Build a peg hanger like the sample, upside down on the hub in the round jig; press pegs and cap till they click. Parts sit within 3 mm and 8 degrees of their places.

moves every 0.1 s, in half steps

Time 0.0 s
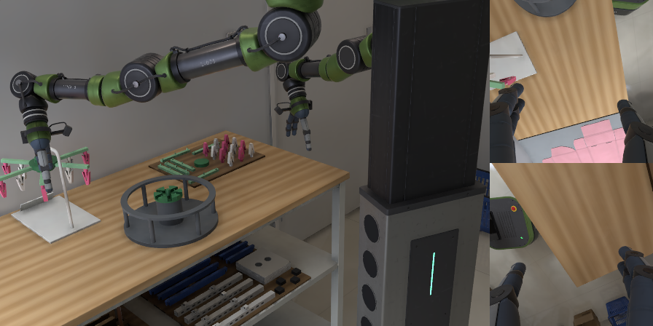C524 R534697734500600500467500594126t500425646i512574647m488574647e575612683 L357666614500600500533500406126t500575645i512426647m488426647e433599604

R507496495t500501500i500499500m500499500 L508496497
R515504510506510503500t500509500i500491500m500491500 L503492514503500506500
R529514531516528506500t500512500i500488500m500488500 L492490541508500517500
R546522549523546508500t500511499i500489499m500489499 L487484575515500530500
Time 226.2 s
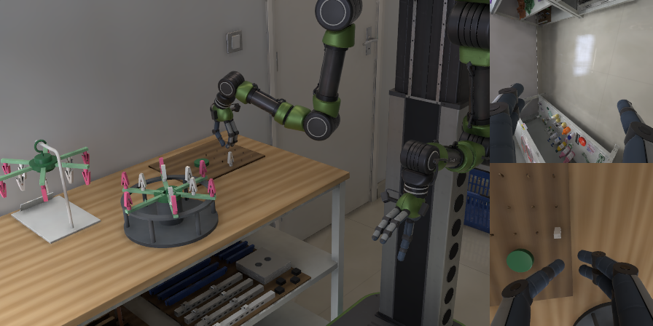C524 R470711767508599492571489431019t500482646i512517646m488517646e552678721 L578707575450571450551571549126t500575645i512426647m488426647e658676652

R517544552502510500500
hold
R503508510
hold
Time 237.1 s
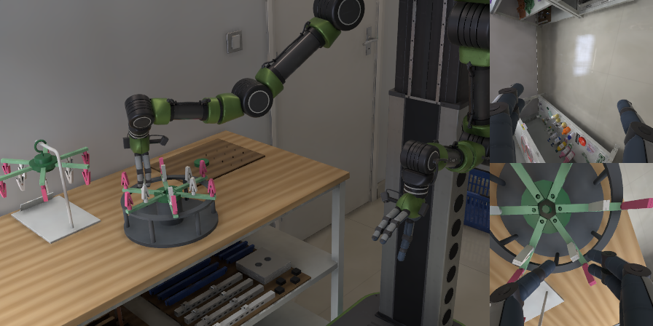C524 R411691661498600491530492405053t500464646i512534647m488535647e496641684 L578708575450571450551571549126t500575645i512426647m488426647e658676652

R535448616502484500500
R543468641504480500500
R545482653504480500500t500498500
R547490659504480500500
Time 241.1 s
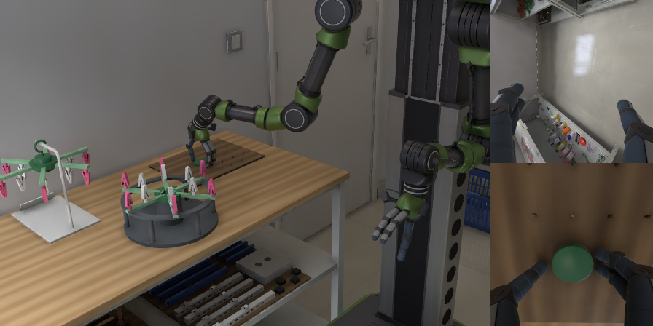C524 R444732779500600500576500435066t500458645i512541647m488541647e535673730 L578707575450571450551571549126t500575645i512426647m488426647e658676652

Rt500505500i500495500m500495500
Rt500505500i500495500m500495500
Rt500505500i500495500m500495500
Rt500505500i500495500m500495500
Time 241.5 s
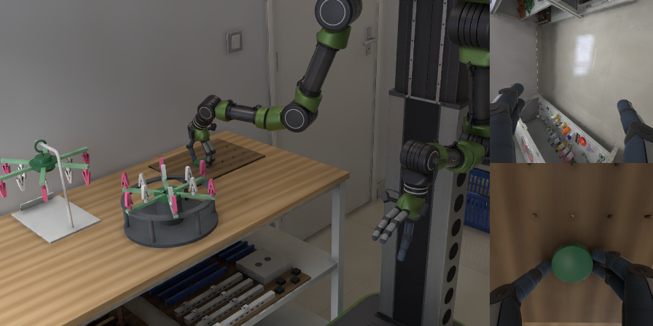C524 R444732779500600500576500435053t500464646i512535647m488535647e535673730 L578707575450571450551571549126t500575645i512426647m488426647e658676652

Rt500501500i500499500m500499500
Rt500503499i500498499m500498499
Rt500507499i500495499m500495499
Rt500508499i500494499m500494499
R502494498m500494499
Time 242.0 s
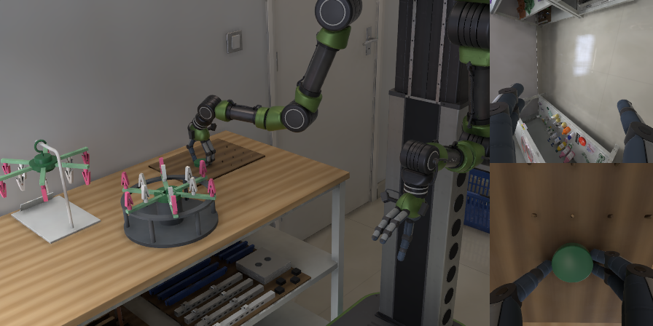C524 R444732779500600500576500435052t500465645i512534646m488534646e535673730 L578707575450571450551571549126t500575645i512426647m488426647e658676652

R502474498i500493499m500493499
R501450492
R495426465500502500500t500508498
R491412431
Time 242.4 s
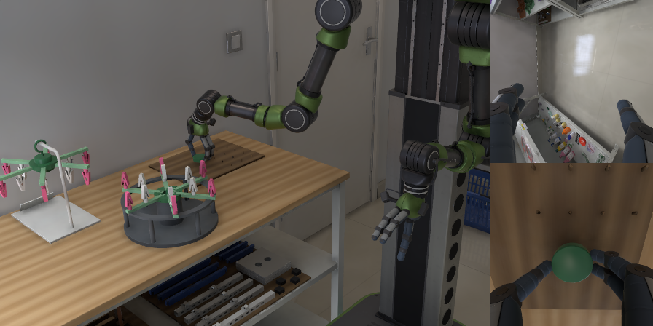C524 R443725777500600500576500435051t500466645i512534646m488534646e535673729 L578707575450571450551571549126t500575645i512426647m488426647e658676652

R486406396
R482404374500502498500
R479406361500504498500
R478408355
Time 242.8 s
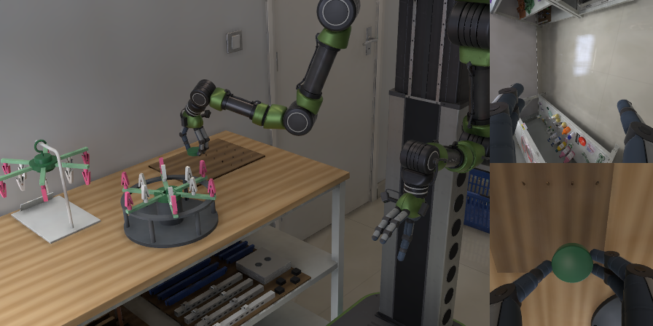C524 R440710758500600500575500434051t500466645i512534646m488534646e535673724 L578708575450571450551571549126t500575645i512426647m488426647e658676652

R478408353500504500500
R478410353
R478412353498504500500
R478412351
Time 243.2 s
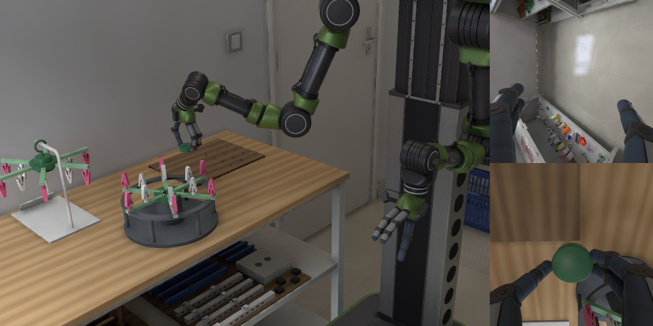C524 R436697735500600501574500432051t500466645i512534646m488534646e531672718 L578708575450571450551571549126t500575645i512426647m488426647e658676652

R478412351498504500500
R478418349
R477440343500504500500
R476466337
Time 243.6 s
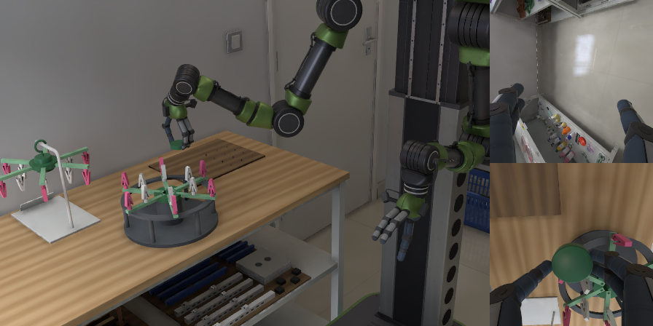C524 R432685711500600501572500431051t500466645i512534646m488534646e522669710 L578708575450571450551571549126t500575645i512426647m488426647e658676652

R476490333500504500500
R476506333498504500500
R477530343498504500500
R479556359
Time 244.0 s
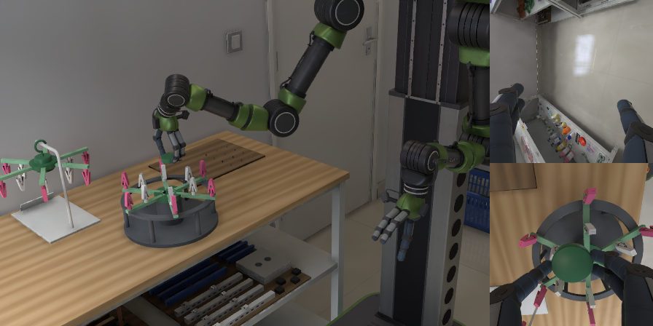C524 R428687685500600501571500429051t500466645i512534646m488534646e516664700 L578708575450571450551571549126t500575645i512426647m488426647e658676652

R486580394500502500500
R493590427
R496574459
R500548482
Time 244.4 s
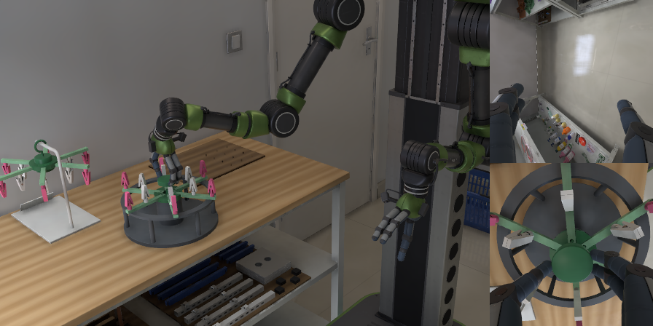C524 R426699673501600501570500429051t500466645i512534646m488534646e516662694 L578708575450571450551571549126t500575645i512426647m488426647e658676652

R501522494
hold
hold
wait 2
R504502502
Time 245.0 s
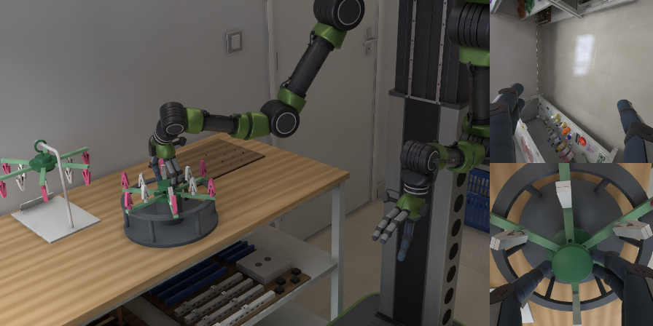C524 R426702672501600501570500429051t500466645i512534646m488534646e516662694 L578708575450571450551571549126t500575645i512426647m488426647e658676652

R504504502
R504506502498500500500
R504506502
R504508502
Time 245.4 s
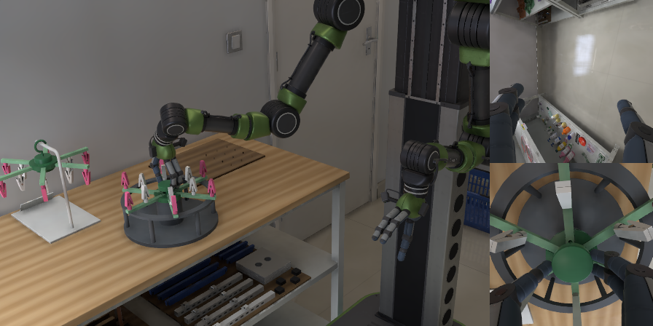C524 R426703673501600500570499429051t500466645i512534646m488534646e516663694 L578708575450571450551571549126t500575645i512426647m488426647e658676652

R502508502
R502510500
R502512500
R502512500
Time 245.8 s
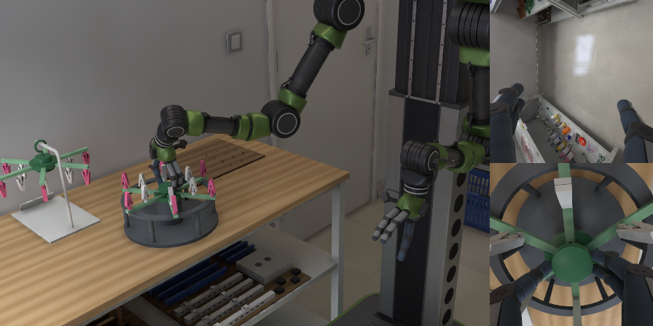C524 R426705673501600500570499429051t500466645i512534646m488534646e517663694 L578708575450571450551571549126t500575645i512426647m488426647e658676652

R502510500
R502506500
hold
hold
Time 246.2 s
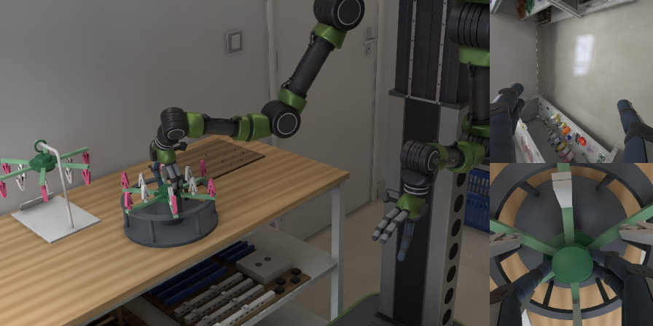C524 R426706673501600500570499429051t500466645i512534646m488534646e517663695 L578708575450571450551571549126t500575645i512426647m488426647e658676652

hold
Rt500504500i500497500m500497500
Rt500501500i500500501m500499500
Rt500499500i500501500m500501500
Rt500497500i500503500m500503500
Rt500496500i500504500m500504500
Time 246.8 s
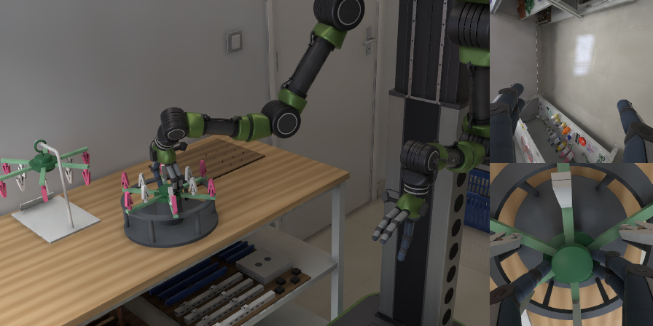C524 R426707673501600500570499429056t500463645i512536647m488536647e517663695 L578708575450571450551571549126t500575645i512426647m488426647e658676652

Ri500504500m500504500
Rt500497500
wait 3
R502494500
R502488500
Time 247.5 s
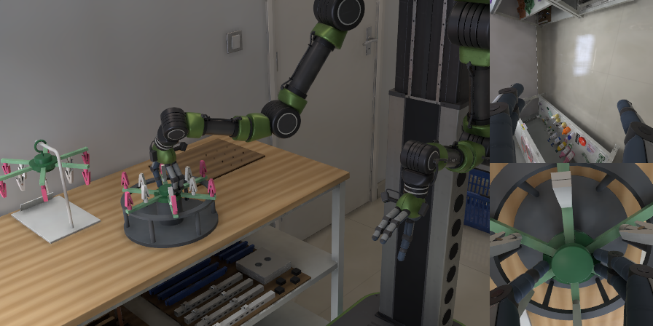C524 R426707673501600500570499429062t500460645i512539647m488539647e517663695 L578708575450571450551571549126t500575645i512426647m488426647e658676652

R502478500
R504470500500500502500
R504472498
R504480498
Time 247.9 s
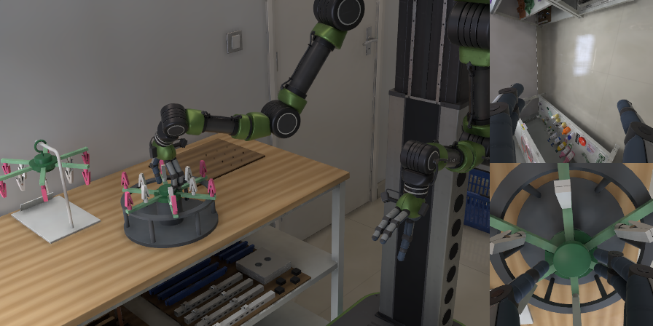C524 R426703673500600500570500429062t500460645i512539647m488539647e517663694 L578708575450571450551571549126t500575645i512426647m488426647e658676652

hold
R502494500
hold
hold
Rt500508501i500492500m500492500
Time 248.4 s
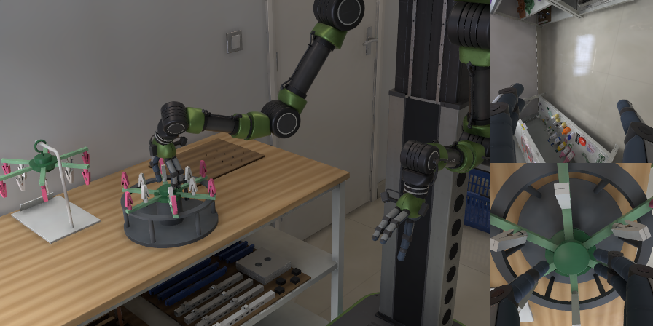C524 R427702672500600500570500429062t500460645i512539647m488539647e517663694 L578708575450571450551571549126t500575645i512426647m488426647e658676652

Rt500512501i500488500m500488500
Rt500512500i500488500m500488500
Rt500512500i500488500m500488500
Rt500504499i500497499m500497499
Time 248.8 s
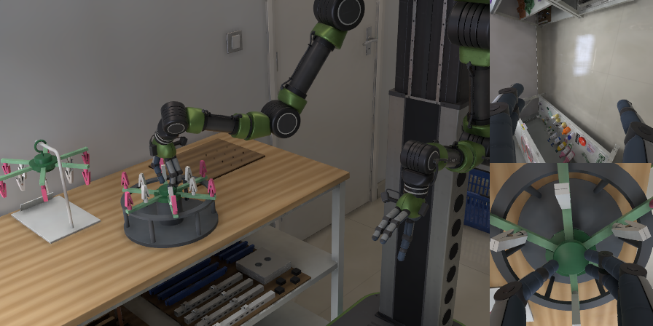C524 R427702672500600500570500429033t500475646i512525647m488525647e517663694 L578708575450571450551571549126t500575645i512426647m488426647e658676652

Rt500513496i500490497m500491497
Rt500502500i500498500m500499500
Rt500508498i500493499m500493499
Rt500497502i500500502m500500502
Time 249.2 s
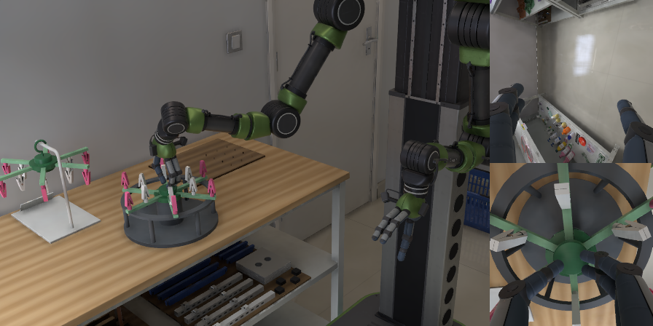C524 R427702672500600500570500429021t500482644i512519646m488520645e517663694 L578708575450571450551571549126t500575645i512426647m488426647e658676652

Rt500503500i500498500m500498500
Rt500496502i500502501m500501501
Rt500497501
R502500500
hold
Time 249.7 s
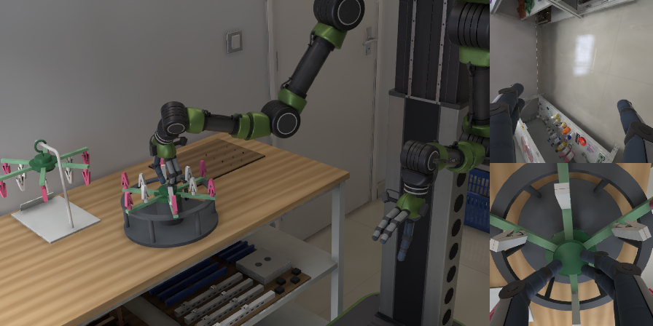C524 R427702672500600500570500429025t500478646i512520647m488521647e517663694 L578708575450571450551571549126t500575645i512426647m488426647e658676652

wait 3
R502500502
hold
R502502502
R502504500
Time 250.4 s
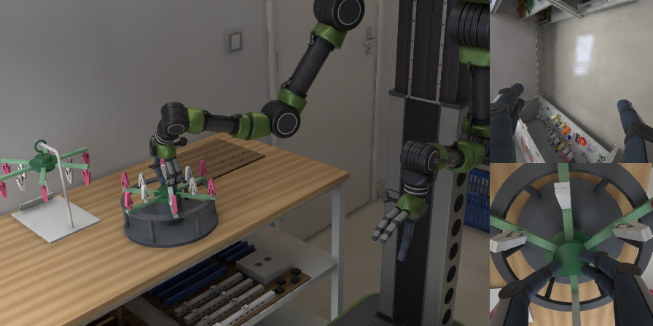C524 R426702672500600500570500429025t500478646i512521647m488521647e517663694 L578708575450571450551571549126t500575645i512426647m488426647e658676652

R502508500
R502512500
R502518500
R502520500
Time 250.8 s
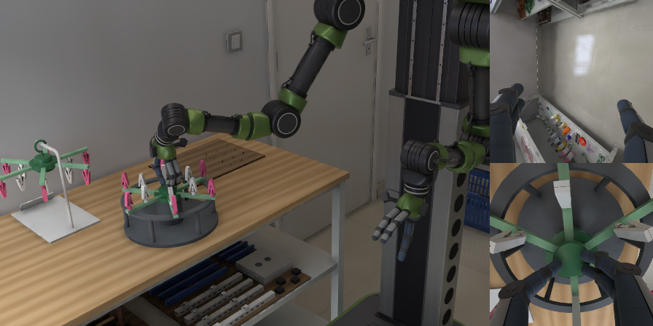C524 R426703672500600500570500429025t500478645i512521647m488521647e517663694 L578707575450571450551571549126t500575645i512426647m488426647e658676652

hold
R502514500
R502506500
R502498500m500501500
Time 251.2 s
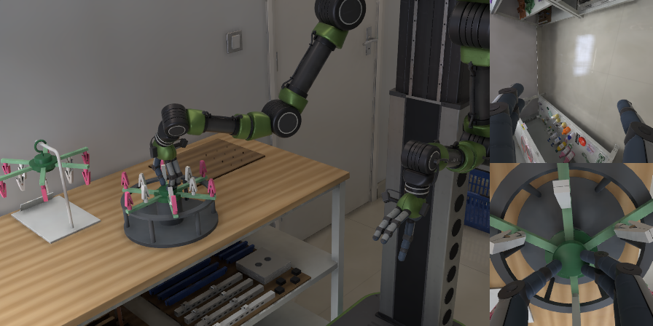C524 R426703672499600500570500429025t500478645i512521646m488521646e517663694 L579708575449571450550571549126t500575645i512426647m488426647e658676652

R502488500
R502482500
hold
hold
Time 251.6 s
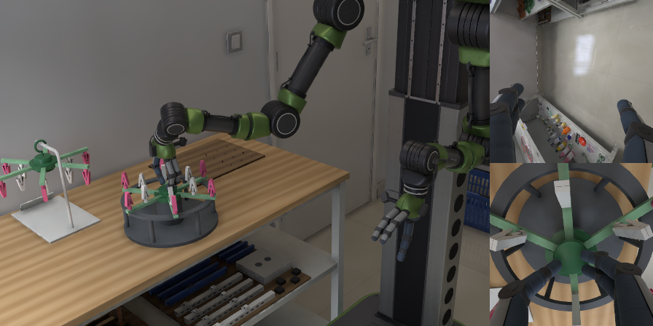C524 R426702672500600500570500429026t500478646i512521647m488521646e516663694 L578708575450571450551571549126t500575645i512426647m488426647e658676652

hold
hold
hold
R499476510500494500500
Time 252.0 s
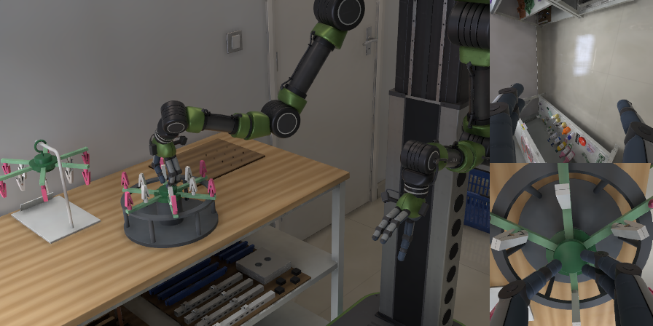C524 R426701672500600500570500429026t500478646i512521647m488521646e516663694 L578707575450571450551571549126t500575645i512426647m488426647e658676652

R498452524500486500500
R494422546500470502500
R487410569500456500500
R480428601500434500500
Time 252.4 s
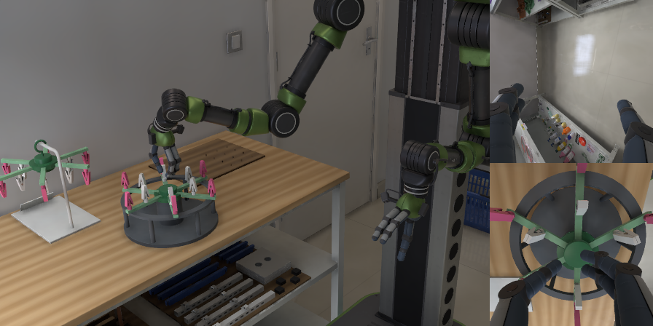C524 R425692678500600499579500438026t500478646i512521647m488521646e516663697 L578708575450571450551571549126t500575645i512426647m488426647e658676652

R476458624500418500500
R473496630500414502500
R476524620500422502500
R484554583500446502500
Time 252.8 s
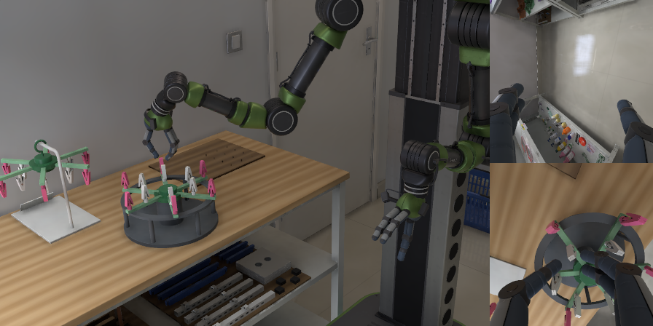C524 R422688694501600499596499472026t500478646i512521647m488521646e517665707 L578707575450571450551571549126t500575645i512426647m488426647e658676652

R493578548500470502500
R498584518
R502574504
R504550500
